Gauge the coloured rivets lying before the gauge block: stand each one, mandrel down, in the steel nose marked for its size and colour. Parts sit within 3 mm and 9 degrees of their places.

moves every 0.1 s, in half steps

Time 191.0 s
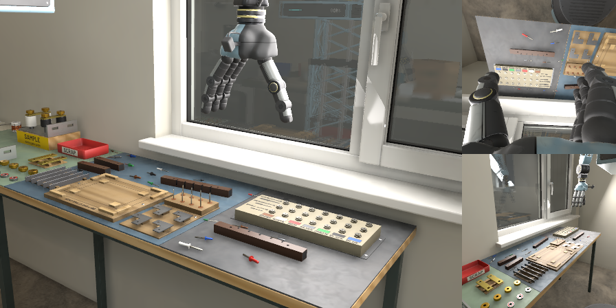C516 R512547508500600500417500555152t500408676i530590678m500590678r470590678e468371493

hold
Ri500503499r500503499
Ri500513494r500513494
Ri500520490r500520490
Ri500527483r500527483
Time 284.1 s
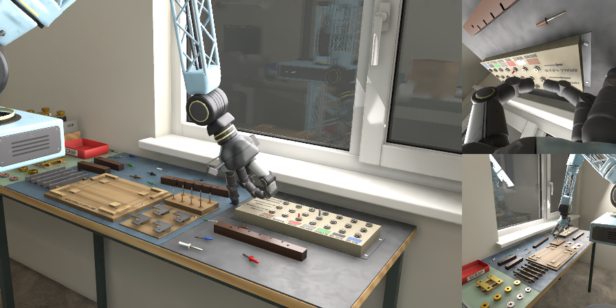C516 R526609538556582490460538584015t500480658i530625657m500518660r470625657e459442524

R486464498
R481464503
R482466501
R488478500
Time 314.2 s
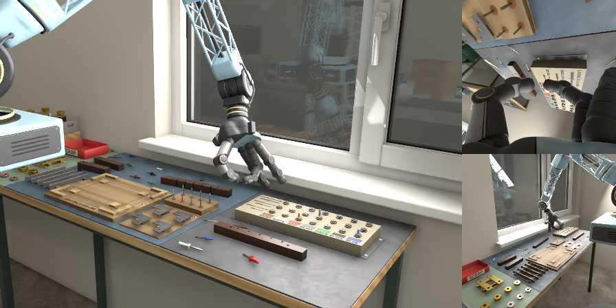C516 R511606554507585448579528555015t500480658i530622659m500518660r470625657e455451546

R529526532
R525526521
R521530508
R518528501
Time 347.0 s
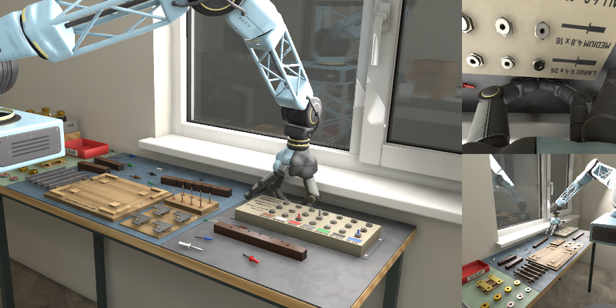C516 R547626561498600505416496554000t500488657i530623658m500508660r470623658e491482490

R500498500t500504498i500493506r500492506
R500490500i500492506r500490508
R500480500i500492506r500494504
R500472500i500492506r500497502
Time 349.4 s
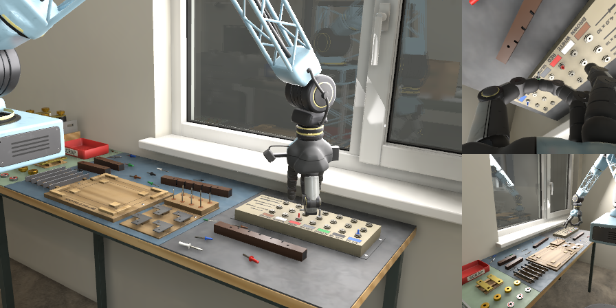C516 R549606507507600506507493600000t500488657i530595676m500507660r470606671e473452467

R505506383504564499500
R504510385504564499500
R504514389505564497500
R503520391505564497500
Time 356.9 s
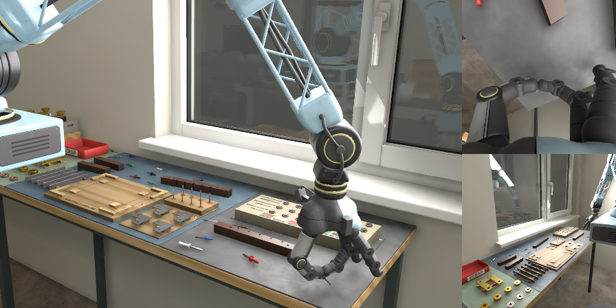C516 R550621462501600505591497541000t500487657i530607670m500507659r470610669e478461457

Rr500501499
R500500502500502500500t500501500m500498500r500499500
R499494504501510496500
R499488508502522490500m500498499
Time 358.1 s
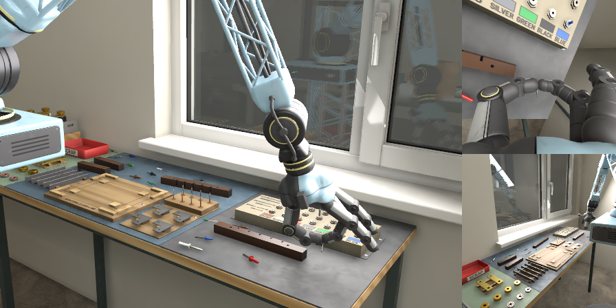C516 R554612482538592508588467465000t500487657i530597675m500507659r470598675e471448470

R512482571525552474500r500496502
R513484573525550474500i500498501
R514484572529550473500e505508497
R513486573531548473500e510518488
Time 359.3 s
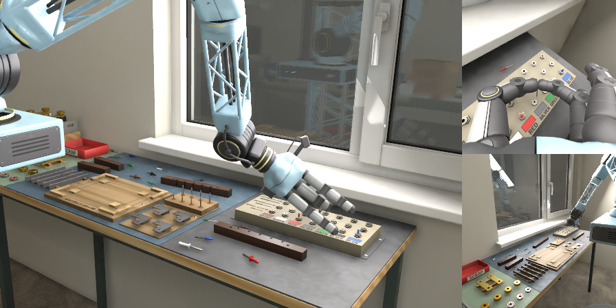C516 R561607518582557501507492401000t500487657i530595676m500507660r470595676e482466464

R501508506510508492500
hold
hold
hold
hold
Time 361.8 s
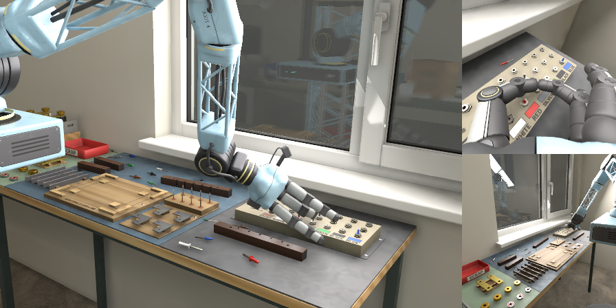C516 R554611518587550501504495400000t500487658i530594676m500507660r470594677e486475462

hold
R500506500
R500514500
R500518500
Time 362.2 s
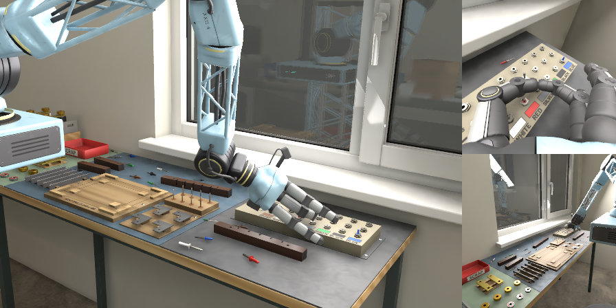C516 R554612518587550501504495400000t500487658i530594676m500507660r470594676e487476462

R500514500
R500508500
hold
hold
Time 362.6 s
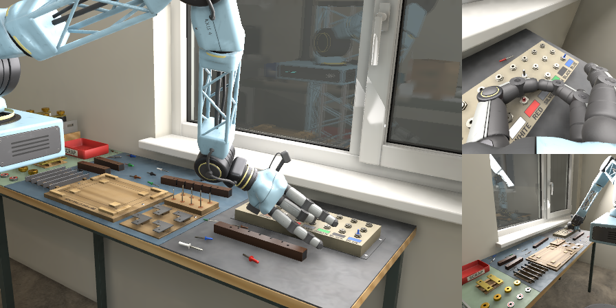C516 R554614518587550501504495400000t500487658i530594676m500507660r470594676e487478463

hold
R500502500t500502499m500496498
Rt500500499m500499500
Rt500499500m500501500
hold
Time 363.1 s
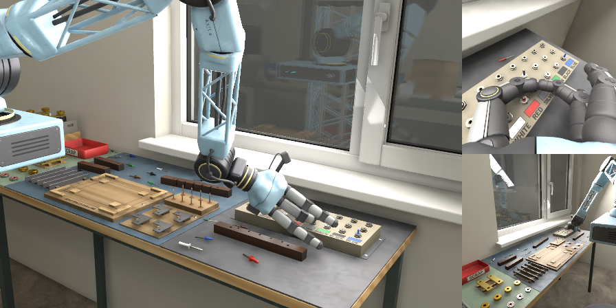C516 R554614518587550501504495400000t500486658i530594676m500508660r470594676e488478463

Rt500496500i500513493m500506500r500514493
Rt500493501i500517491m500509500r500517491
R498492500t500494500i500521487m500509500r500517490
R496482501i500517489r500516489
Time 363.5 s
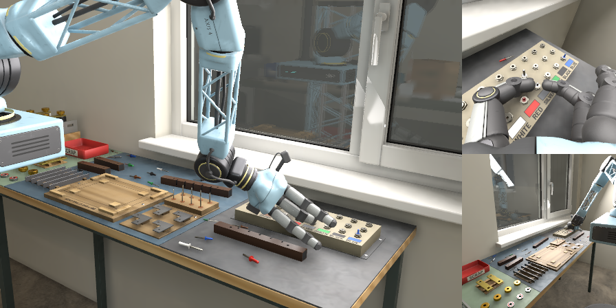C516 R554614518587550501504495400012t500481658i530613665m500516660r470612667e487478463

R494468501i500513491r500514490
R493462503i500508494e483464493
R496472501r500504496
Rr500502498
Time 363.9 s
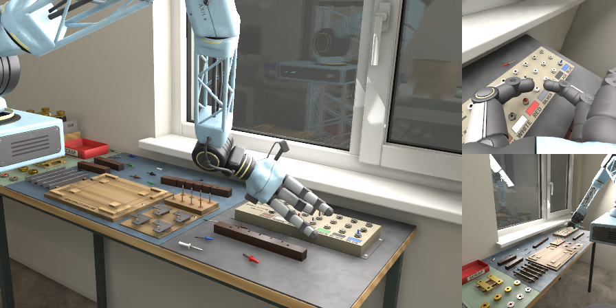C516 R553608518587550501504495400015t500480658i530624658m500518660r470622659e485472462

Rr500504497
hold
R500498500r500502498
Rr500501499
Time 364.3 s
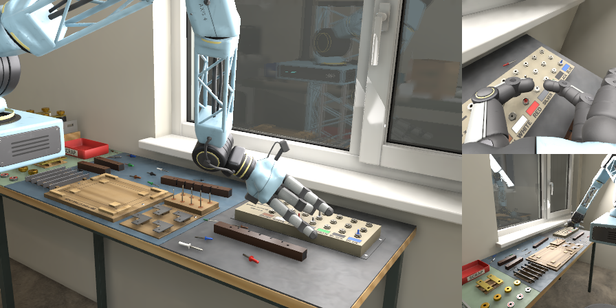C516 R553608518587550501504495400015t500480658i530624657m500518660r470625657e485472462

R500498500500498502500
R500498500495490505500
R500494498490480508500
R502492498483470513500
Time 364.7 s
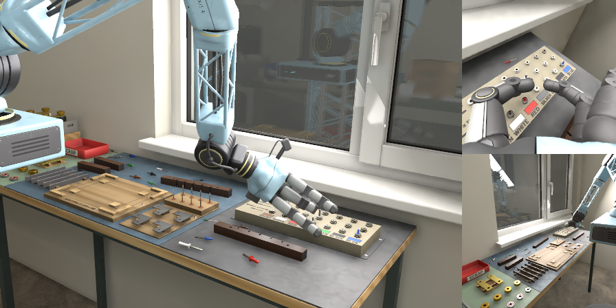C516 R553607518584553507514490401015t500480658i530624657m500518660r470625657e483469461

R502490498479462517500
R505488497474454520500
R505488497470448521500
R505488497468446523500
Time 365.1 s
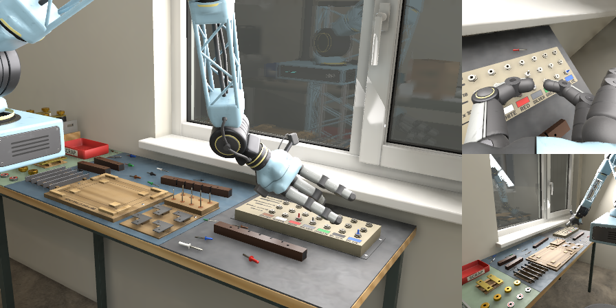C516 R553605518572566521546476415015t500479658i530624657m500518660r470625657e476457461

R506490499468446521500
R506490499468448521500
R508490499468448521500
R509488504468446521500
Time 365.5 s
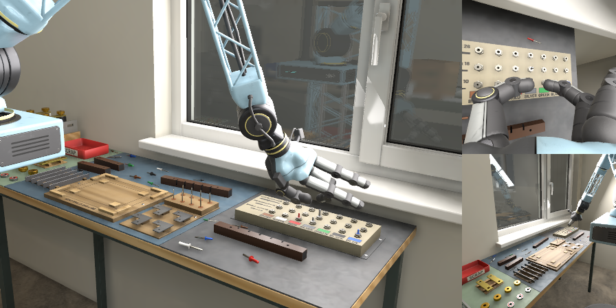C516 R555604518553580527577468444015t500479658i530624657m500518660r470625657e470448466

R508490501466446520500
R508492499466448520500
R508492503466448520500
R508494501466450520500
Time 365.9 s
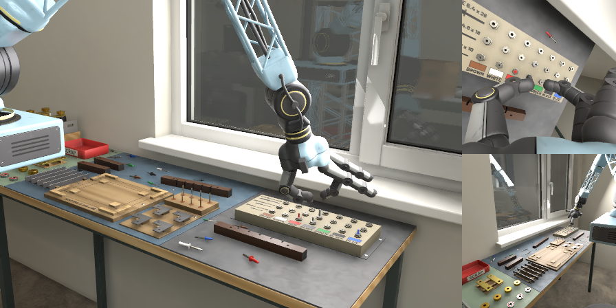C516 R556602519532592523595471485015t500479658i530624657m500518660r470625657e470446473

R508492503466450520500
R507494505466450522500
R509494506465450524500
R511496508465452526500
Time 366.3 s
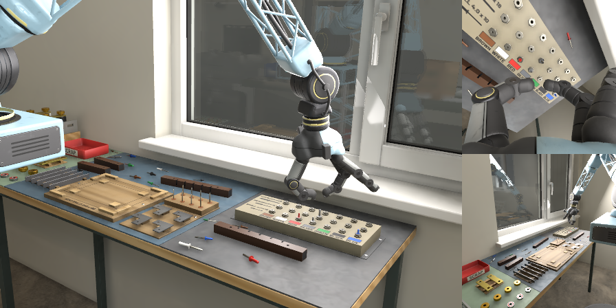C516 R557601519511599508596487524015t500479658i530624657m500518660r470625657e473449482

R511494508463452526500
R509496508463454528500
R509496508461456527500
R508498510460458529500
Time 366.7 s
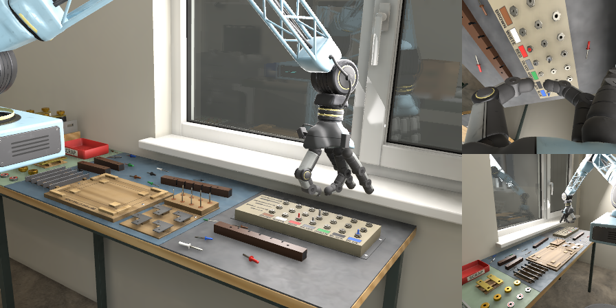C516 R558600520494598483583515553015t500479658i530624657m500518660r470625657e479458494

R508498512458460531500
R508500510460466529500
R510502510465472524500
R513504508477482516500
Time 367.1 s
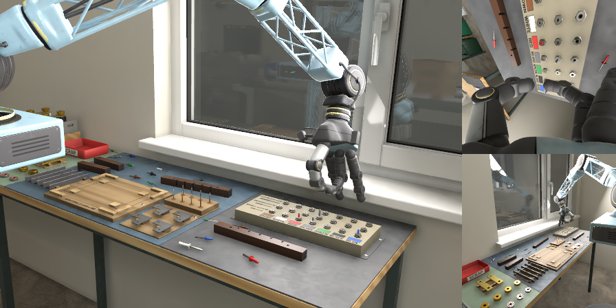C516 R560599521483588456564544563015t500479658i530624657m500518660r470625657e485472509

R516506511486492508500
R511506506
hold
R500502500
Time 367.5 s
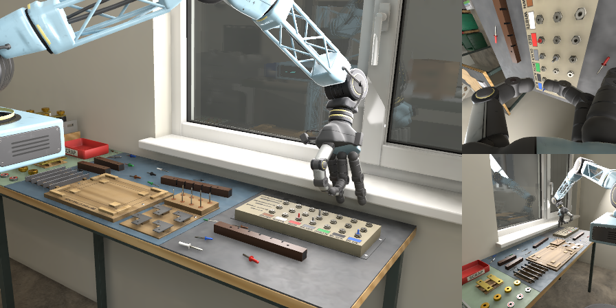C516 R562600522482586453562547562015t500479658i530624657m500518660r470625657e486477514

hold
hold
hold
R504514501
R510530500e513528496
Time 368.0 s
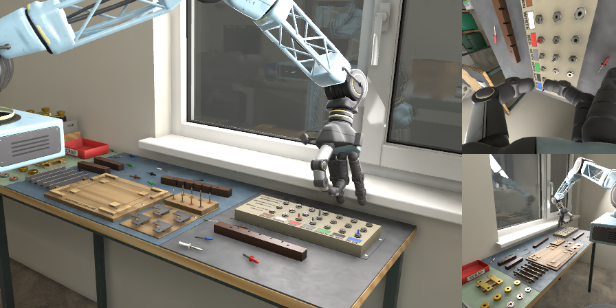C516 R562601522482586453562547562015t500479658i530624657m500518660r470625657e487478514

R514542500
R514538500
R510530500
R508522501
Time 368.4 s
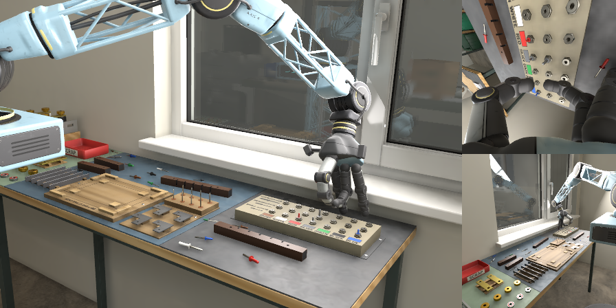C516 R565608522481586453562547562015t500479658i530624657m500518660r470625657e490486514

R504516501
R502512500
R500506500i500502498
Ri500502498
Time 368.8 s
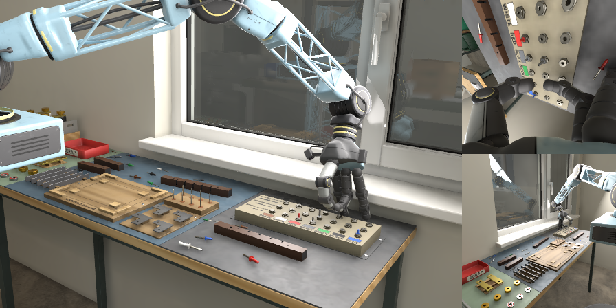C516 R566611522482587453562547563015t500479658i530624658m500518660r470625657e490487514

hold
Ri500501499
hold
R496500497i500504496
R493496493
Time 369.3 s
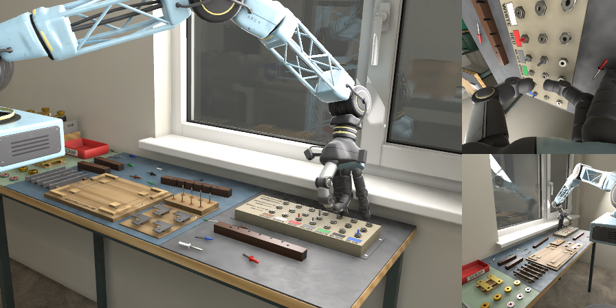C516 R566611522482587454563546563015t500479658i530624658m500518660r470625657e490487514

R490494490
R486496489i500501498
R486498489i500501499
R488500490
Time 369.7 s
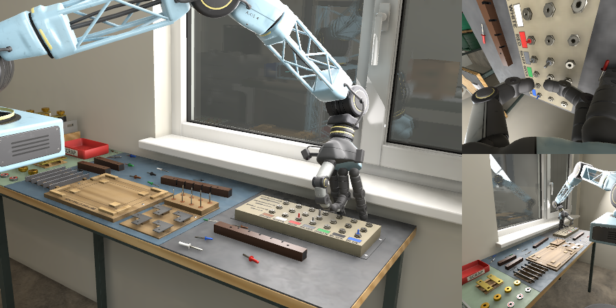C516 R563610520482586453562547562015t500479658i530623658m500518660r470625657e489484513

R493498493i500502498
R495500495i500502498
R496494497
R496482499
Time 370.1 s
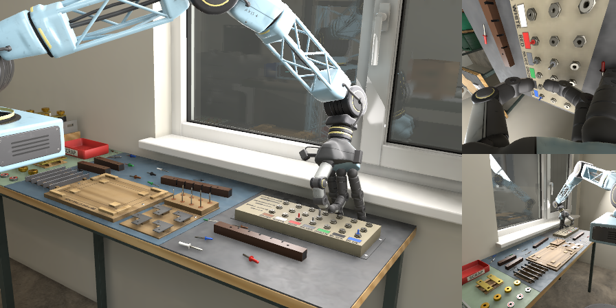C516 R562610519482586453562547562015t500479658i530623659m500518660r470625657e489483513

R500470502i500503497
R504466501
R509468497
R509468494
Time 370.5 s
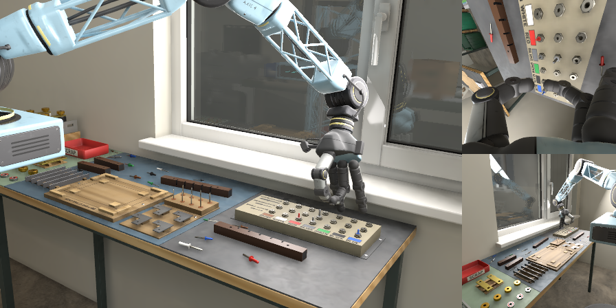C516 R563604519482586453562547562015t500479658i530623659m500518660r470625657e488479512

R507472495
hold
hold
R500502500
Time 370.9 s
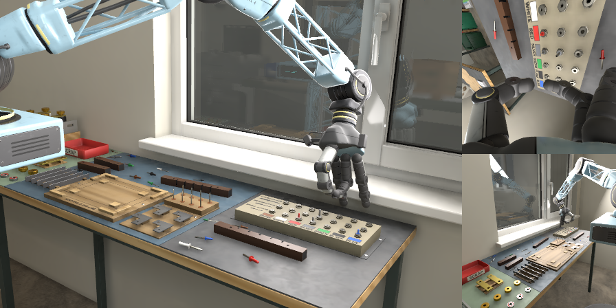C516 R564600518482586453562547562015t500479658i530623659m500518660r470625657e487478512

hold
R498500500
R486506498
R473510493
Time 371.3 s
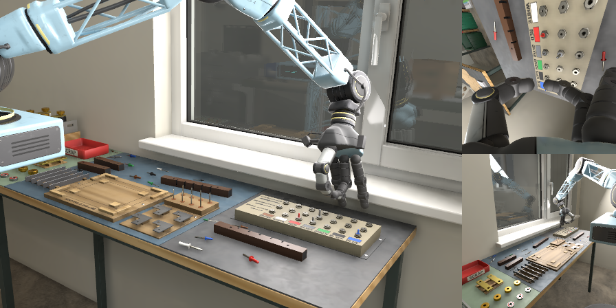C516 R562601518482586453562547562015t500479658i530623659m500518660r470625657e487477512

R463514491e492478488
R465516492
R483522495
R498526500
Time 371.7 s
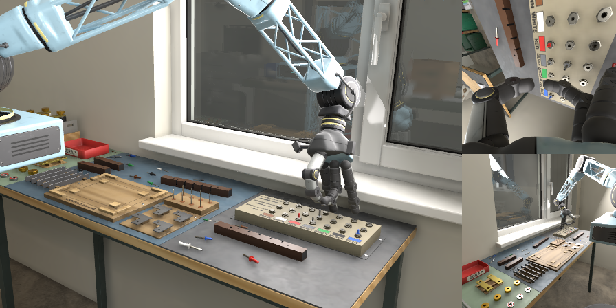C516 R557605516482586453562547562015t500479658i530623659m500518660r470625657e486474510

R506526503
R506520503
R504512501
R504510501
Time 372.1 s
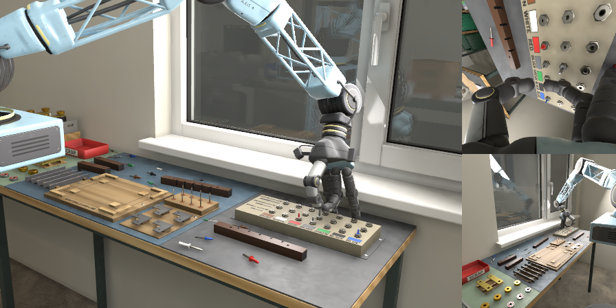C516 R558609517482586453562547562015t500479658i530623659m500518660r470625657e487478511

R515504495
R528502489i500502498
R537502486i500503497
R537502488
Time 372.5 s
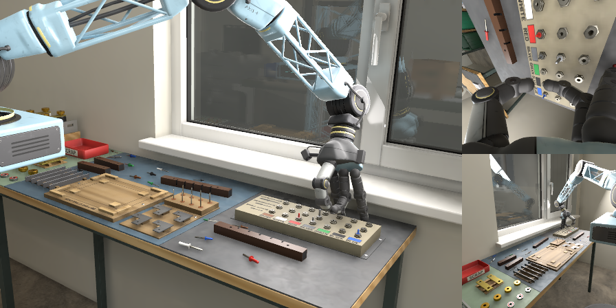C516 R563609515482587453562547563015t500479658i530622659m500518660r470625657e489481510

R535500488
R535500486498500500500i500504496
R535502486i500504495
R535502488
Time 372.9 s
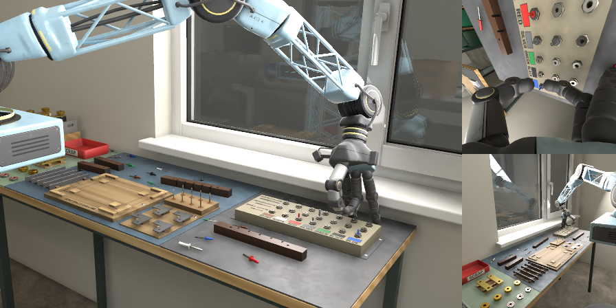C516 R570609512482587453562547563015t500479658i530622659m500518660r470625657e491487510

R535500488i500505495
R533502486i500505494
R535502488i500506494
R533500488i500505493
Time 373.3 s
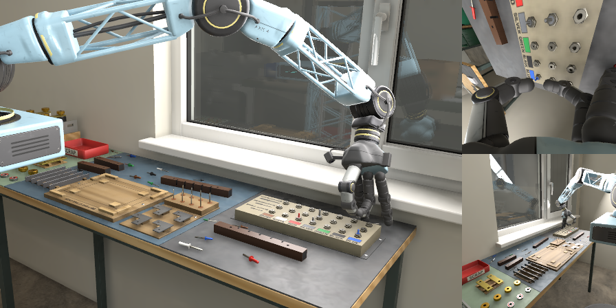C516 R577609510482587453562547563015t500479658i530623659m500518660r470625657e493494509

R522498492i500505493
R507494495i500505493
R496486499i500505493
R494478497i500504496e494478489
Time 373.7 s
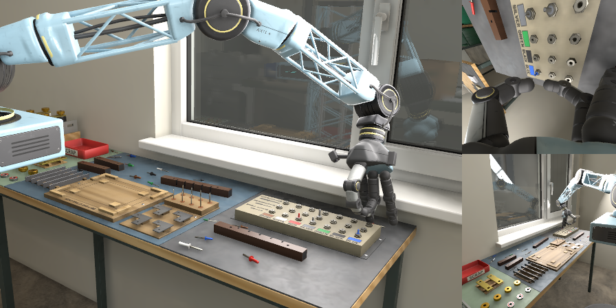C516 R579608509482586453562547563015t500479658i530624658m500518660r470625657e494496509

R497478483i500502498
R504482466i500501499
R507486461
R507488461i500504497
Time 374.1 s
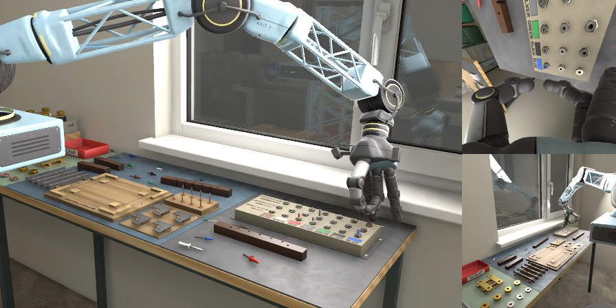C516 R580604503482586453562547563015t500479658i530622659m500518660r470625657e493492505

R503492474
Ri500502498
hold
hold
hold
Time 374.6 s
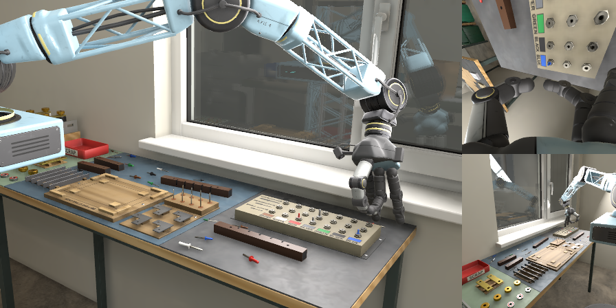C516 R580603501482586453562547562015t500479658i530625657m500518660r470625657e493491504

R507502516
R515506531
R519510540
R520510536
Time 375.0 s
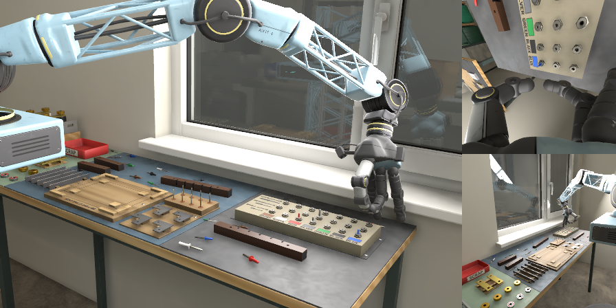C516 R583604506482586453562547562015t500479658i530625657m500518660r470625657e494496507

R516518523
R514526513
R508528503
R502518498
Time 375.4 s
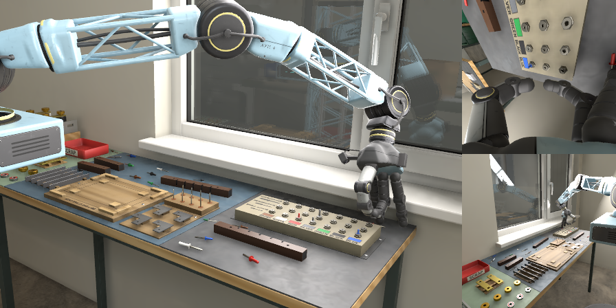C516 R585609509482586453562547562015t500479658i530625657m500518660r470625657e495505510

R496508491
R495502483
R496500477
R498502477i500498501
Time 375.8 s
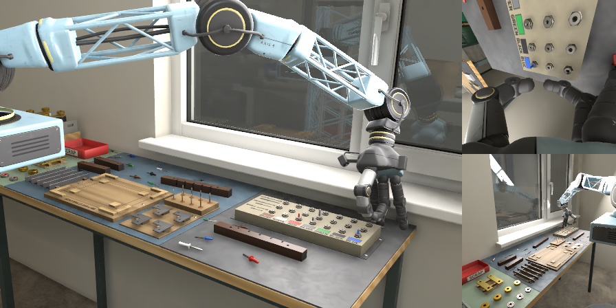C516 R584610506482587453562547563015t500479658i530626656m500518660r470625657e495503508

R502500480i500498502
R504500480
R502498486
R501494494
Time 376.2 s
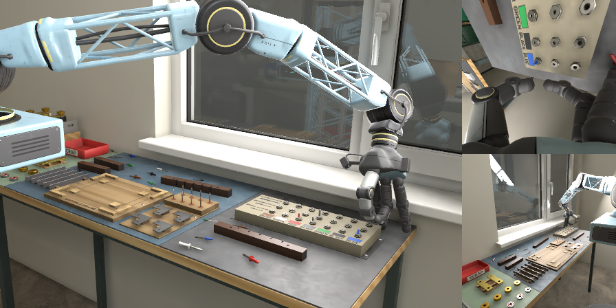C516 R585610502482586453562547563015t500479658i530625657m500518660r470625657e496502506

R500490500i500500499
R500488500i500500499
R496484499i500501499
R491478496
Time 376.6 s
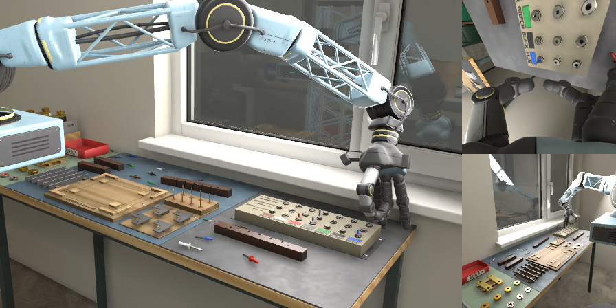C516 R585607502482586453562547562015t500479658i530625656m500518660r470625657e495501506

R480474484
R474474475
R479482480
R491492494
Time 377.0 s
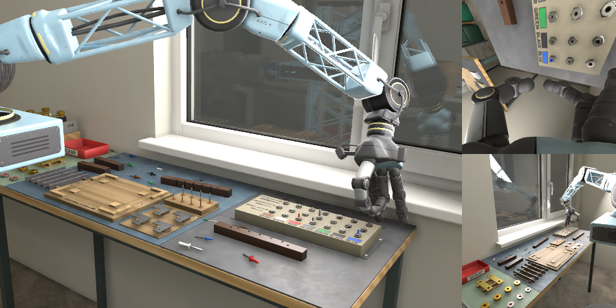C516 R581603498482586453562547563015t500479658i530625656m500518660r470625657e493491504

hold
hold
hold
R500494502501508494500
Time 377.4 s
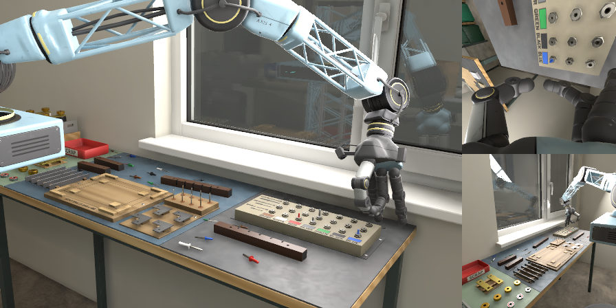C516 R581603499482586453562547562015t500479658i530625656m500518660r470625657e493491504

R497490504504520487500e495476483
R499488508508530479500
R501492514509538475500
R504498525511546473500
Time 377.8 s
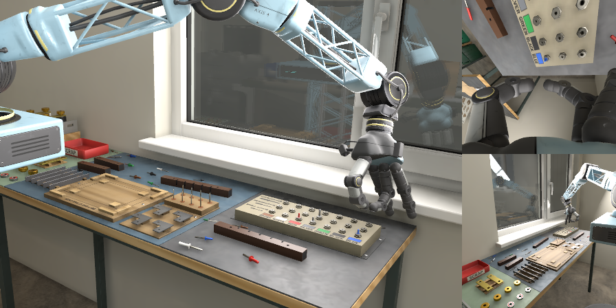C516 R581601501485591460581534548015t500479658i530625656m500518660r470625657e492486501

R505500531511552472500
R505504531513556472500
R506510534513556472500
R508512536515556474500
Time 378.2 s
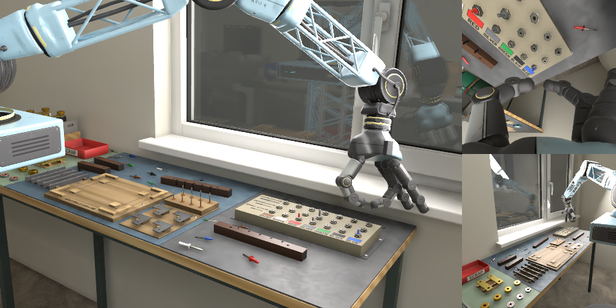C516 R582602507490595472597516519015t500479658i530625656m500518660r470625657e490481501

R508514536514556476500
R508514536516556478500
R508516536516558478500e495486495
R508516534516558480500
